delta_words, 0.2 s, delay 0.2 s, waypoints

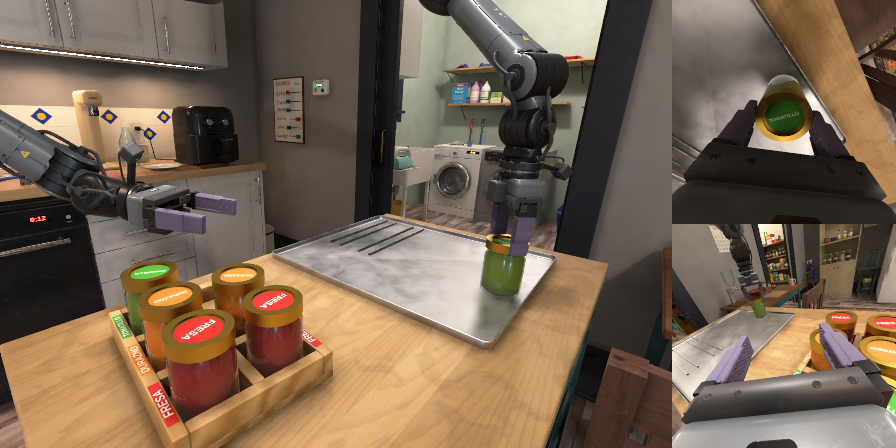R -198 157 545, 98 10 -18, -18 0 -98, 94. L 327 222 613, 0 100 0, -1 0 -100, 72. Base. Camera 330, 0 30 95, 100 -1 0

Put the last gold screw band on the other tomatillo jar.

R right 0 L left 1 down 2 away 1 cw 48 close 12 B500500500
